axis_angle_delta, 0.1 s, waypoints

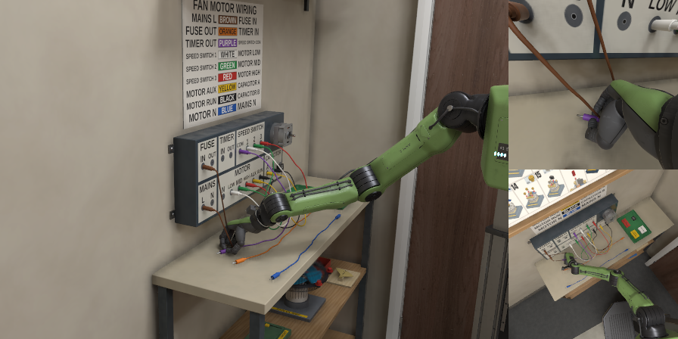R 516 -630 -1, 48 -8 -87, -9 -100 4, 1, tips 18 34 106, 19 56 108, 6 44 70, -10 41 63. Base. Camera 1355 576 647, -60 -76 -25, -79 61 2

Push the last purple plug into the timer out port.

position: -0.3 -0.1 0.1; rotation: 0.35 -0.49 -0.80 0.8; gripper: 0.0; thumb: 0.0 0.7 -0.3; index: 0.1 -0.7 -0.4; middle: 0.0 0.0 -0.3; ring: 0.0 0.0 -0.3
base: 0.0 0.0 0.0
